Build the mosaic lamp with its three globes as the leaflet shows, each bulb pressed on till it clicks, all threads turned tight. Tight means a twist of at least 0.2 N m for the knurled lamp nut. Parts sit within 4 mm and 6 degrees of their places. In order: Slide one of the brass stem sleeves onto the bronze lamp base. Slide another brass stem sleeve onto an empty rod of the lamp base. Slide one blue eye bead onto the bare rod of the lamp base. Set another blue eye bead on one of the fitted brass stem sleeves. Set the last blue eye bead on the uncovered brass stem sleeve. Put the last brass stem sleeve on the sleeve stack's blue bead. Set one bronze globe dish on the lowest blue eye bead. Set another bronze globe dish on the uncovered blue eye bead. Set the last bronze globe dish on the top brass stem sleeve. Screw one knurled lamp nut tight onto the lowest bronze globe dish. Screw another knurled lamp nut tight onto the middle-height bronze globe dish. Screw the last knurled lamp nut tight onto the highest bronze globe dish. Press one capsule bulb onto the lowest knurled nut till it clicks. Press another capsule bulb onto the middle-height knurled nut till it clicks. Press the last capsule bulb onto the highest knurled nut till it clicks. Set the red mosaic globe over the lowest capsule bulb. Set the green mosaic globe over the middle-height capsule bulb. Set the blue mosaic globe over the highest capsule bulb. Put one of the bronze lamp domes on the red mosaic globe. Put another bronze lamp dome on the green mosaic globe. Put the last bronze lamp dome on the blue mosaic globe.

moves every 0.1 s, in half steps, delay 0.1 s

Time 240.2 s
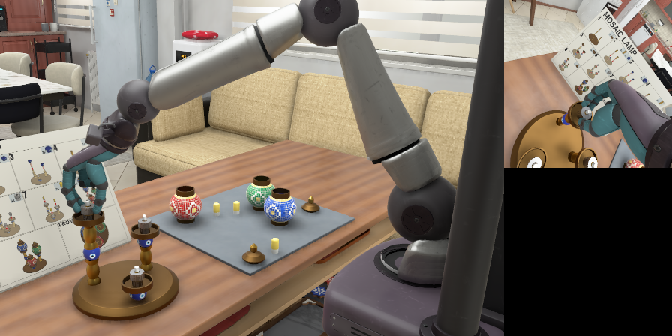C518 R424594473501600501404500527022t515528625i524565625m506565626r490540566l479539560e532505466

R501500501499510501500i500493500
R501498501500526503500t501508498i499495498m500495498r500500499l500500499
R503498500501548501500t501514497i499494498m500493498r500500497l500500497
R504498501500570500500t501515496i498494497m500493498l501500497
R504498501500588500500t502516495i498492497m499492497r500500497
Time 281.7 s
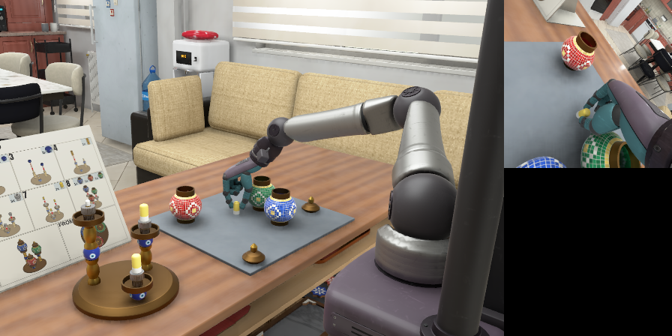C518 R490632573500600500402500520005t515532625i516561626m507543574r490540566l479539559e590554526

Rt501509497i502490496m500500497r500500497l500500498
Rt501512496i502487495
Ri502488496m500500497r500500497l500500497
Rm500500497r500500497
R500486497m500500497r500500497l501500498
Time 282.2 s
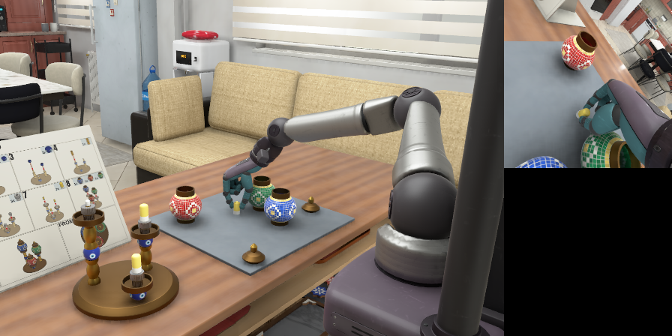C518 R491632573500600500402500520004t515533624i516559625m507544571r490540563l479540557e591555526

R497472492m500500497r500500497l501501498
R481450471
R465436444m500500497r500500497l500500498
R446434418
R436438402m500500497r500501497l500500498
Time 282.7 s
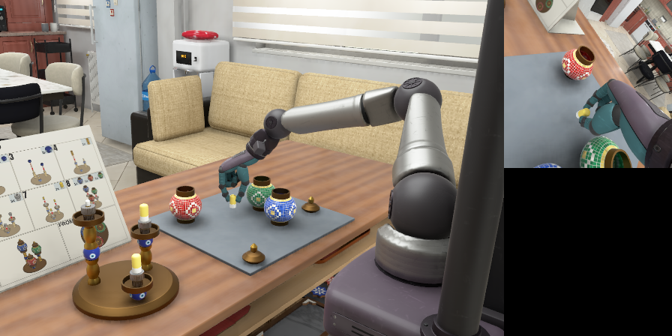C518 R487624567500600500402500520004t515533624i516559625m507544567r491540559l479540554e590549525

R429442392499500501500
R427444391m500500497r499501499e451430470
R427446388m500501498r499501499l500501499e448434467
R429446390e444434463
R427446388e441436460
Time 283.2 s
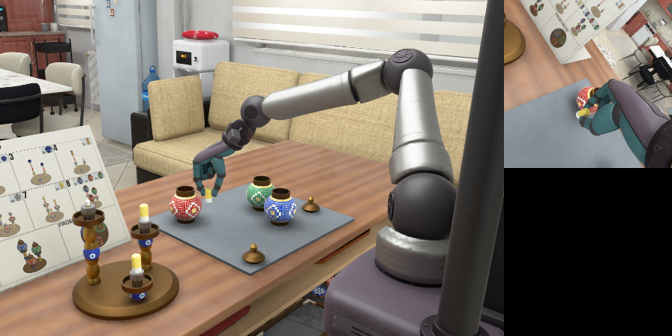C518 R474614548500600500402500520004t515533624i516559625m507544563r490541557l479541552e581533519

R429446390t502512496r500502499l500501499
R427448391
R429448390
R427446391
R429446390e438460452
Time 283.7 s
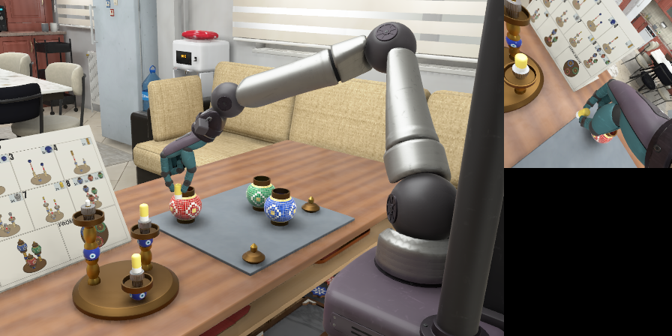C518 R457602523500600500402500520004t516533624i516559625m507545563r490543556l478542551e568520509

R429446390
R430446391
R427446391
R427446391
R429446390e437486456
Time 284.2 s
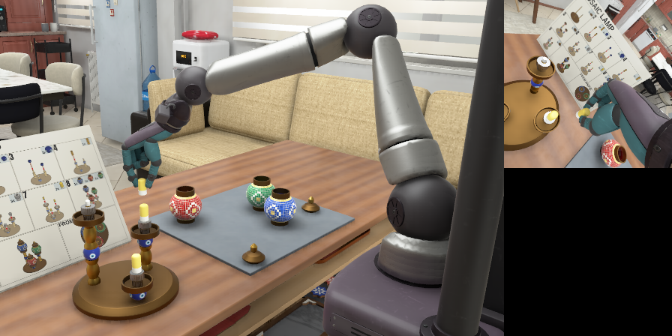C518 R442591500500600500402500520004t516533624i516559625m507545563r490543556l478542551e555512498

R430446391
R432450392
R436458399
R450478422
R467496448
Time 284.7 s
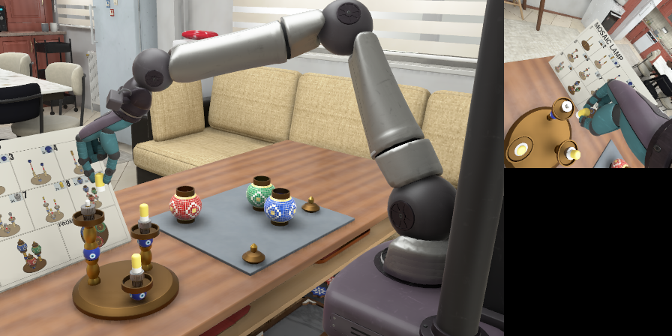C518 R428582480500600500402500520004t516533624i516559625m507545563r490543556l478542551e542510489

R484504473
hold
R501500496
hold
hold
hold
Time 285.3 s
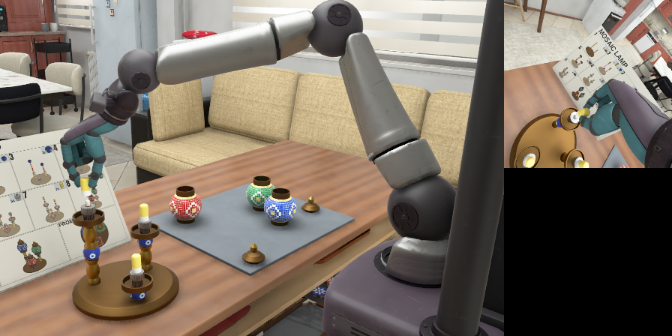C518 R424582473500600500402500520004t516533624i516559625m507545563r490543556l478542551e537511486

R503498503500498500500
hold
R503502503501500501500
R506508503
R506514503
R506518503500500503500
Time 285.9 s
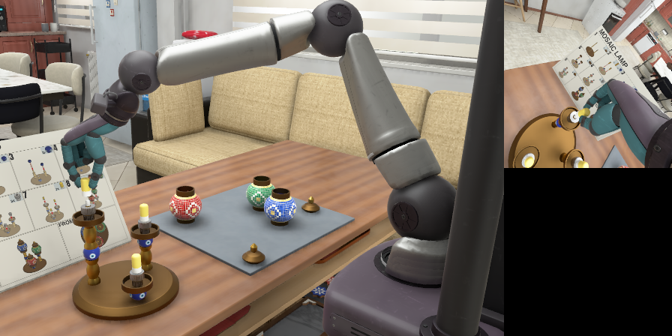C518 R424582474499600500402499520004t516533624i516559625m507545563r490543556l478542551e537511486

R503520503
R503520500
hold
R503506500
hold
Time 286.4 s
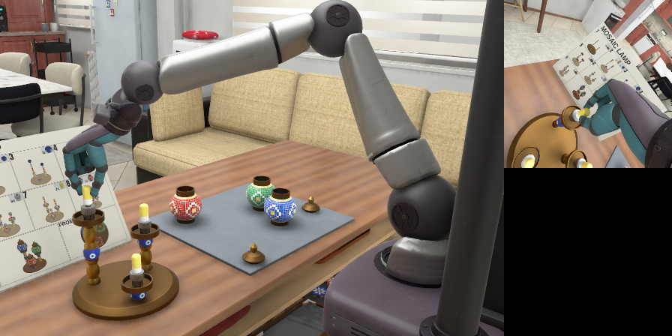C518 R424586474498600500402498520004t516533624i516559625m507545563r490543556l478542551e537511486

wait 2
R503498500
hold
R504498501
hold
R506498503
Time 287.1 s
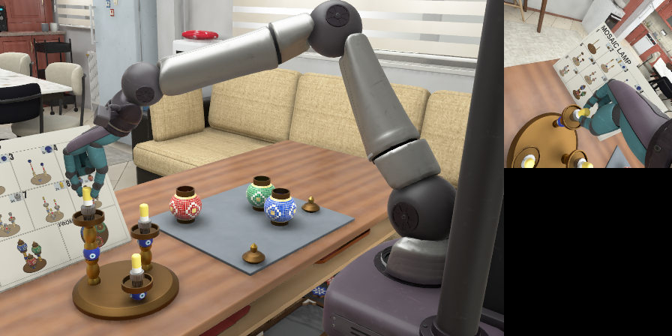C518 R424587474498600500402498520004t516533624i516559625m507545563r490543556l478542551e537511486

Re499504507
hold
hold
hold
Rt502514496i502485495r500500501l500500501
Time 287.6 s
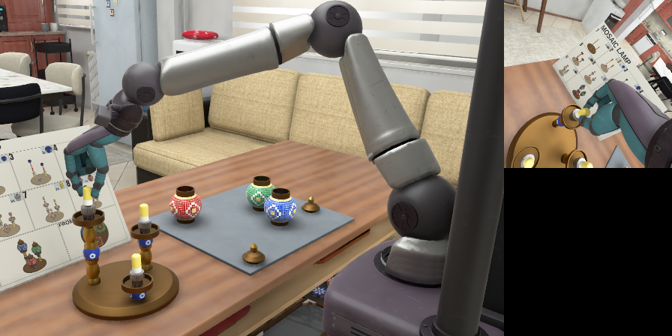C518 R424587474498600500402498520004t516533624i516560626m507545563r490543556l478542551e537511487

R503500500t503524491i504475489m500500501
R503504500t504532486i506468484
R503508500
R503514500i506468483m500500499
R504518501r500500499l501500499
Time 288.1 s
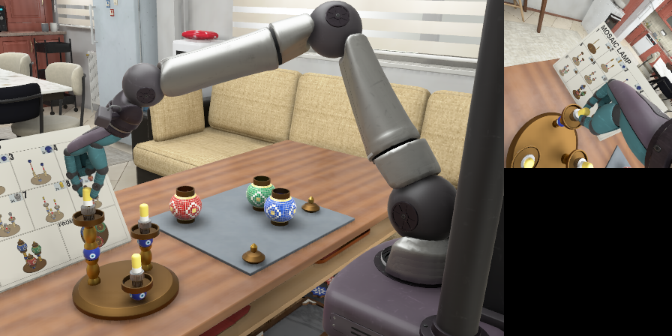C518 R424587474498600500402498520003t517534624i516559625m507545564r490543557l478542552e537511487

R504522501
R504526501
hold
hold
R504512501
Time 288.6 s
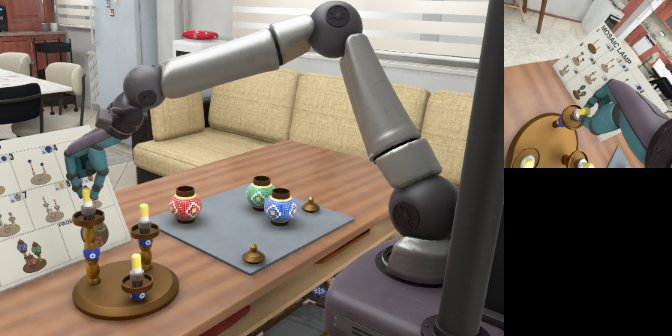C518 R424588474497600500402497519002t517535624i516559625m507545563r490543556l478542551e537511487

R504500501
R504492501
R504486501t502531485
hold
hold
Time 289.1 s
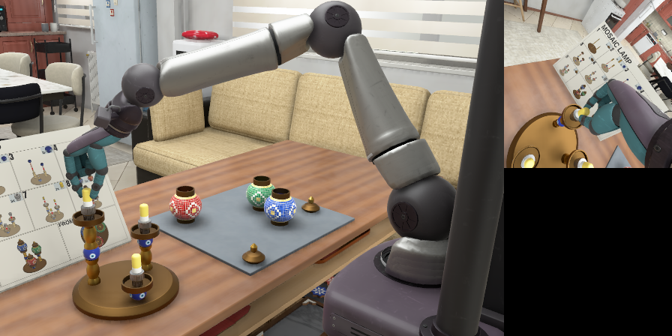C518 R424587474499600500402499520003t517534624i516559625m507545563r490543556l478542551e537511486

hold
Rt502524490i505475489
R504488501501498501500t500508497i501491497
Rt500499500i500501500
R504488501t500497500i500503500
R503482500500500500500t500495500i500504499
R503478503t499491500i500507499m500499505r500498504l500498504
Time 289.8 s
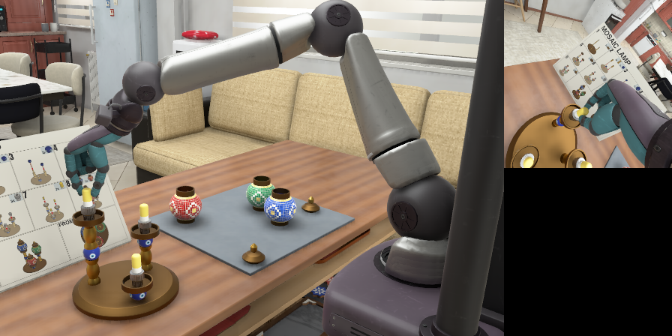C518 R425586475498600501402498519005t517533624i515562626m507545563r490543556l478542551e538511486

R510472524500502500500t499493500i500507499m500499504r500499504l500499503
R522470552i500504500m499499509r500498507l501498506e527500521
R535488581500504500500l500499503e537504533
R544510601500504500500m499500506r500500504l500500503e542510543
R547528612499506499500m500500502r500500502l500500502
